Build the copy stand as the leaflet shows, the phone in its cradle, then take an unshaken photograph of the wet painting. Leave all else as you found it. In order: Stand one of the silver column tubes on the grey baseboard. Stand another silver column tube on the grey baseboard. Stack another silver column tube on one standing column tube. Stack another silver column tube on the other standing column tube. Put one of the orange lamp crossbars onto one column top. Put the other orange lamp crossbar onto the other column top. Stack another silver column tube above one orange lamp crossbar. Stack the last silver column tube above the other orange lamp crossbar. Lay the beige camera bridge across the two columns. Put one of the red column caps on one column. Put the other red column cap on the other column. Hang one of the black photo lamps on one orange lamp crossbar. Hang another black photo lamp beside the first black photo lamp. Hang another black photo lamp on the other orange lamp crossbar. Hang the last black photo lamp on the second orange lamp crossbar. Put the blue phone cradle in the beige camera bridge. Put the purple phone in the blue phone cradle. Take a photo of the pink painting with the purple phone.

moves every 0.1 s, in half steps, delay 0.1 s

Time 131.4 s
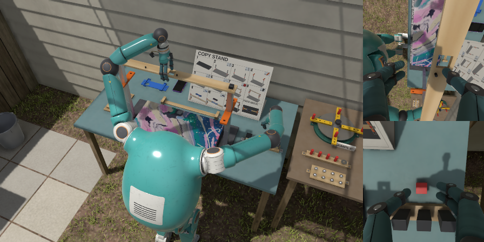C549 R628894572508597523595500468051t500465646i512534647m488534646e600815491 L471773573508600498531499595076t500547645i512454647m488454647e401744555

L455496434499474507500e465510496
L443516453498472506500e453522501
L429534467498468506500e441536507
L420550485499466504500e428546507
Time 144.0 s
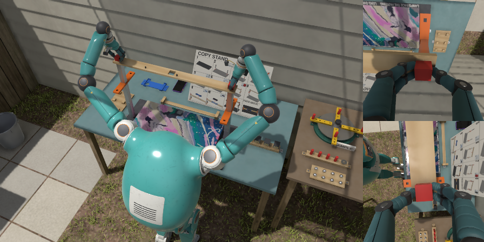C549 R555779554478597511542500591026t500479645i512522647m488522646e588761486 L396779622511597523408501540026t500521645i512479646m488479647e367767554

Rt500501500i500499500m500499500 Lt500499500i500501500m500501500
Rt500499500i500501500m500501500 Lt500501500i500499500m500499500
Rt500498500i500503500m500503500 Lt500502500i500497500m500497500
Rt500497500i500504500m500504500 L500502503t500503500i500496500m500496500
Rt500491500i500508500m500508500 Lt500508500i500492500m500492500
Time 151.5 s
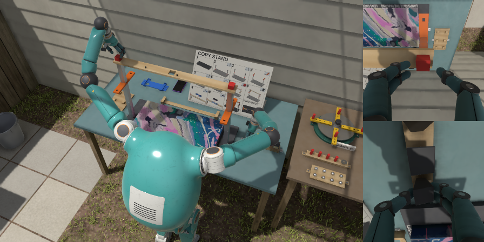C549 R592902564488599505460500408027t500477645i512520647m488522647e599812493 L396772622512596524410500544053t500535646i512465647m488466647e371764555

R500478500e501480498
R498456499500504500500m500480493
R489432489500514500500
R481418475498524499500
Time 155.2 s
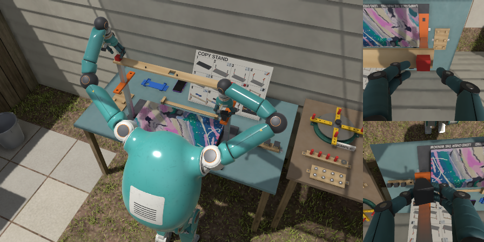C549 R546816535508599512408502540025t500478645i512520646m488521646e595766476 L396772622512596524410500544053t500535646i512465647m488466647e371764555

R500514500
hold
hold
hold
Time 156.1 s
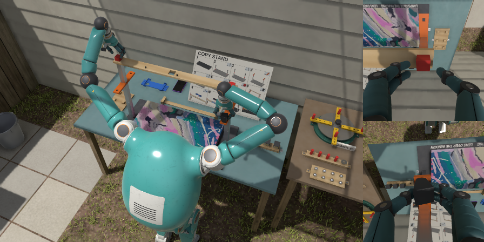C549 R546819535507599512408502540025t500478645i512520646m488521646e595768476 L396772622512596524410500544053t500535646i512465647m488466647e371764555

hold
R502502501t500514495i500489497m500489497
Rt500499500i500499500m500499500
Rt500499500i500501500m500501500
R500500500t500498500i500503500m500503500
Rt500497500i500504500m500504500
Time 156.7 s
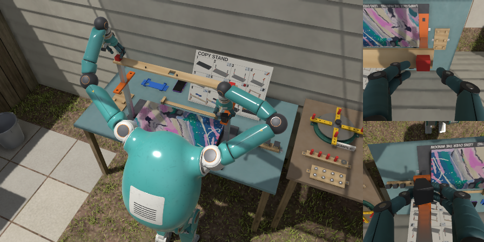C549 R546819535507599512408502540028t500476645i512521647m488522646e595768476 L396772622512596524410500544053t500535646i512465647m488466647e371764555

Rt500492500i500510500m500508500
Rt500491500i500510500m500509500
hold
hold
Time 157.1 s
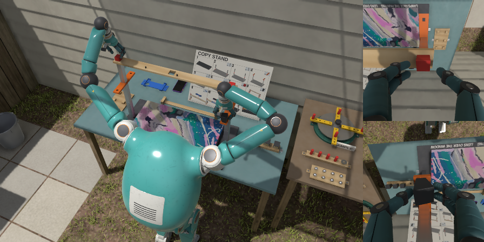C549 R546819535507599512408502540042t500470645i512529647m488529647e595768476 L396772622512596524410500544053t500535646i512465647m488466647e371764555

hold
hold
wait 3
R500488500
R498466499
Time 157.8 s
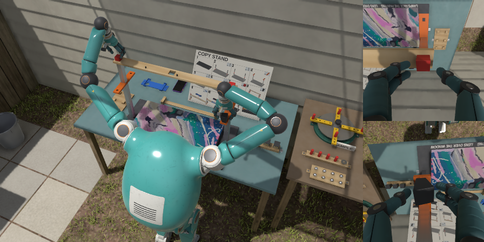C549 R546819535507599512408502540049t500466645i512533647m488533647e595768476 L396772622512596524410500544053t500535646i512465647m488466647e371764555

R511446489502506501500e496484479
R533438470504514501500e505488448 L500500500
R559446454508524499500
R576466445510528497500
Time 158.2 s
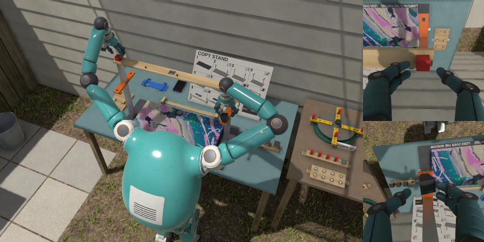C549 R549809532508599513410501544050t500466645i512533647m488533647e595765471 L396772622512596524410500544053t500535646i512465647m488466647e371764555

R577490451508528496500
R567506463505526497500
R564524474502526497500
R572544480502528497500
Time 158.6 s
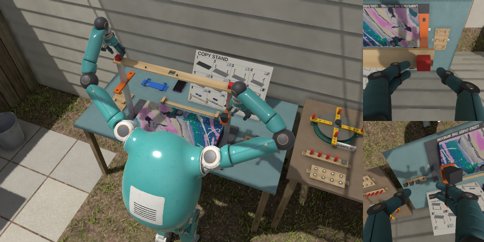C549 R565806522513598518421499561050t500466645i512533647m488533647e599771454 L396772622512596524410500544053t500535646i512465647m488466647e371764555

R575562488501532498500
R574576497500532497500
R568584510498532499500
R561586523499534502500
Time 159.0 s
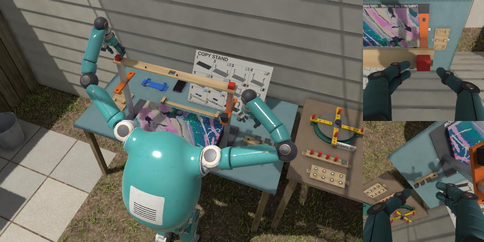C549 R578816520517597516434499575050t500466645i512533647m488533647e601777445 L396772622512596524410500544053t500535646i512465647m488466647e371764555

R555588533499536502500
R549588541499534502500
R544588547499534504500e506504551
R540588552499538504500
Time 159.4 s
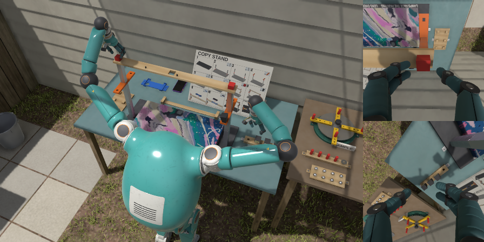C549 R592837526519598509458500591050t500466645i512533647m488533647e603781449 L396772622512596524410500544053t500535646i512465647m488466647e371764555

R536584558499540504500
R529584563501540506500
R527582567501540506500
R524582570501542506500
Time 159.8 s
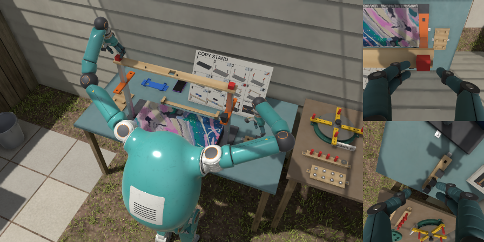C549 R600856538517599502486500599050t500466645i512533647m488533647e603783464 L396772622512596524410500544053t500535646i512465647m488466647e371764555

R519578566501542506500
R514574560502540504500e488534574
R512568550502536501500e484528566
R509564540503532500500
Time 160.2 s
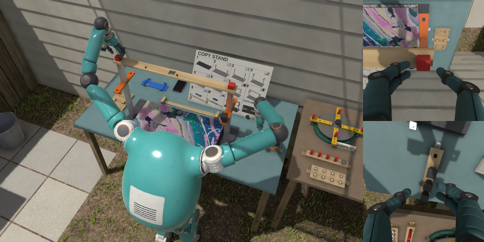C549 R604873552512599497517501599050t500466645i512533647m488533647e602791482 L396772622512596524410500544053t500535646i512465647m488466647e371764555

R507556531503526500500
R506550522500520500500
R505532514500514500500
R501514506
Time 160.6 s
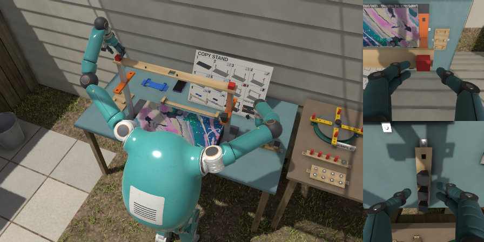C549 R606885558512599495536501593050t500466645i512533647m488533647e599797493 L396772622512596524410500544053t500535646i512465647m488466647e371764555

hold
hold
hold
hold
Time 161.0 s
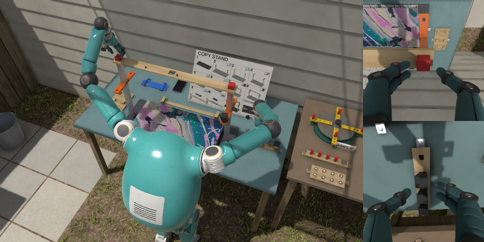C549 R606887559512599495539500592050t500466645i512533647m488533647e598799494 L396772622512596524410500544053t500535646i512465647m488466647e371764555

R501516496
R501532493
R501550493
R501556496501500498500
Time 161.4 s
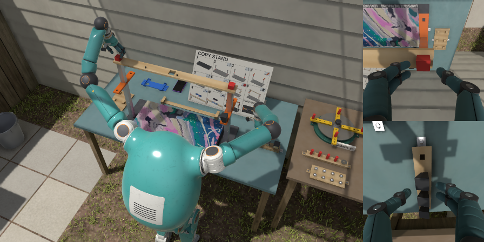C549 R606891558512599495539500592050t500466645i512533647m488533647e598800494 L396772622512596524410500544053t500535646i512465647m488466647e371764555

R500552497
R501540498
R500522500
hold
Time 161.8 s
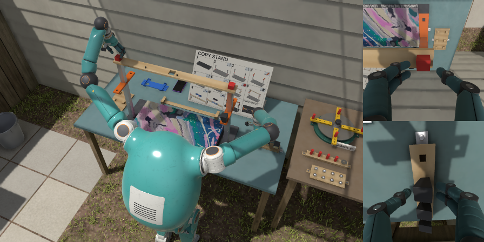C549 R606901558512599495539500592050t500466645i512533647m488533647e598806495 L396772622512596524410500544053t500535646i512465647m488466647e371764555

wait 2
Rt500504500i500495500m500495500
hold
Rt500504500i500495500m500495500
Rt500504500i500495500m500495500
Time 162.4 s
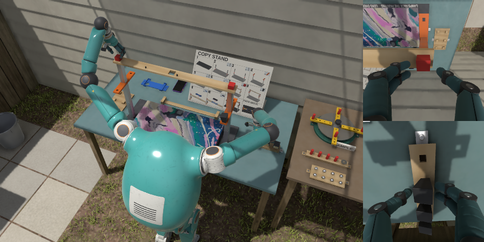C549 R606902558512599495539500592046t500468645i512531647m488531647e598807495 L396772622512596524410500544053t500535646i512465647m488466647e371764555

Rt500504500i500495500m500495500
Rt500504500i500495500m500495500
Rt500504500i500495500m500495500
Rt500504500i500495500m500495500
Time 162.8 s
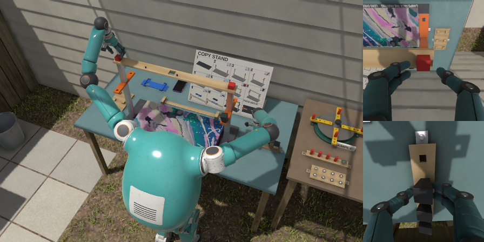C549 R606902558512599495539500592034t500473645i512524647m488525647e598807495 L396772622512596524410500544053t500535646i512465647m488466647e371764555

Rt500504500i500495500m500495500
Rt500500501i500499500m500499500
Rt500510497i500492497m500493498
Rt500521492i500484494m500485494
Rt500528487i500479491m500479491
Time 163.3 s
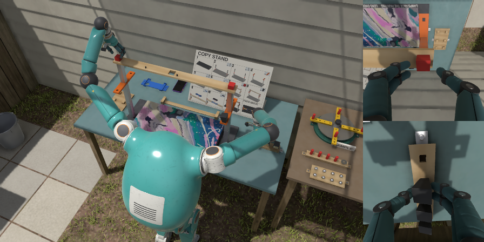C549 R606902558512599495539500592029t500475646i512521647m488522647e598807495 L396772622512596524410500544053t500535646i512465647m488466647e371764555

Rt500526488m500480492
R500486500t500526488i500478491m500479492
R500464500t500525489e502474494
R498438506498508499500e498462499
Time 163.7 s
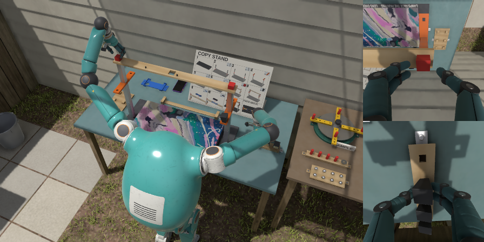C549 R606901558512599495539500592026t500478644i512520646m488521646e598806495 L396772622512596524410500544053t500535646i512465647m488466647e371764555

R498416516497518495500e493458509
R496402525495526491500e485456519
R490398525493532489500e481460524
R484394523493536489500e476454527
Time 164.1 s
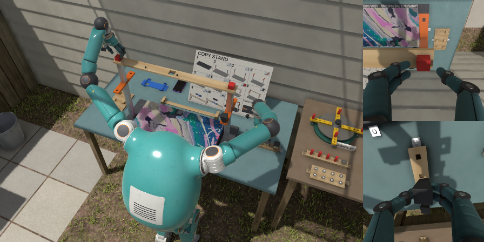C549 R606885560515598492549500587025t500478644i512520646m488521646e597797496 L396772622512596524410500544053t500535646i512465647m488466647e371764555

R478396516490536490500e472454529
R474394510490536490500e472458529
R469396507491536493500e470456525
R468398503489538494500
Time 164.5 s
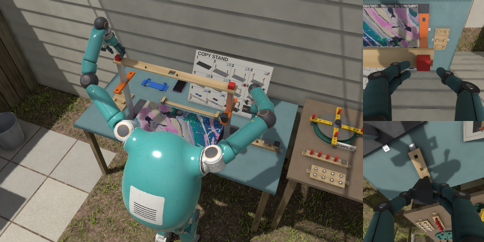C549 R602862564520596481570499571025t500478644i512520646m488521646e591788502 L396772622512596524410500544053t500535646i512465647m488466647e371764555

R466398501491538495500
R463400502492540497500
R463400502495540496500
R460400502498542499500
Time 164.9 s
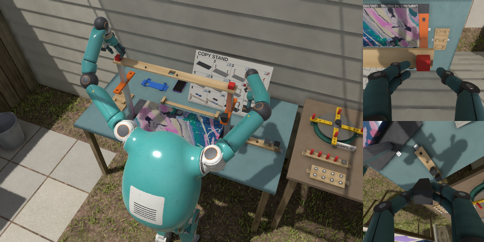C549 R594840564516594470588500548025t500478644i512520646m488521646e585780507 L396772622512596524410500544053t500535646i512465647m488466647e371764555

R458400505502544501500e459454516
R455404508506548502500e459448514
R450408515510552503500e463456509
R445424518514554501500
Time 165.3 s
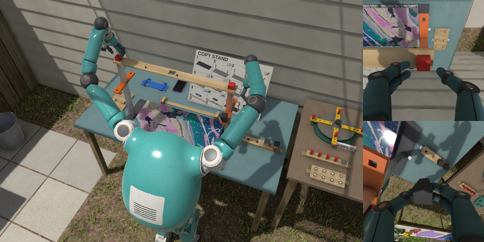C549 R585818565506595468599500517025t500478644i512520646m488521646e577770510 L396772622512596524410500544053t500535646i512465647m488466647e371764555

R441446523518552499500
R439472526518548499500
R442494526515540497500
R447508522512532497500
